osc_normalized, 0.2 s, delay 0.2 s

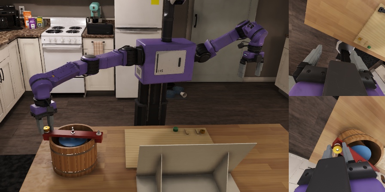R 457 -697 1058, -2 -2 -100, -45 89 -1, 35. L 481 326 1219, 0 0 -100, 0 -100 0, 94. Base. Camera 1562 -665 1695, -85 32 -41, 34 94 3

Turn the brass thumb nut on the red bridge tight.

[-0.002, -0.002, -0.003, 0.007, -0.002, 0.461, 0.25, 0.000, 0.000, 0.000, 0.000, 0.000, 0.000, -1.00, 0.000, 0.000, 0.000]
